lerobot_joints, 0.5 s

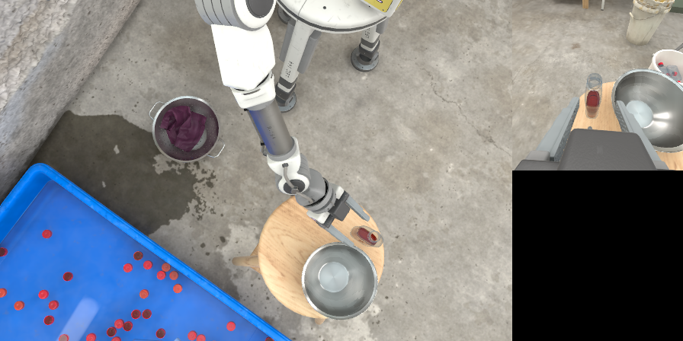R joints 4 71 35 94 -130 -19 49, 480 366 494, -1 74 -67, 100 2 0, 56. Torso joints 12. Camera 612 201 1438, -12 -9 -99, -57 82 -1
{"j1.pos": 3.8, "j2.pos": 71.1, "j3.pos": 35.2, "j4.pos": 94.0, "j5.pos": -130.2, "j6.pos": -19.2, "j7.pos": 48.6, "grip.pos": 70, "t1.pos": 12.1}

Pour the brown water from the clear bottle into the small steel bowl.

{"j1.pos": 2.1, "j2.pos": 72.6, "j3.pos": 35.4, "j4.pos": 93.0, "j5.pos": -129.8, "j6.pos": -18.5, "j7.pos": 47.9, "grip.pos": 55, "t1.pos": 12.1}
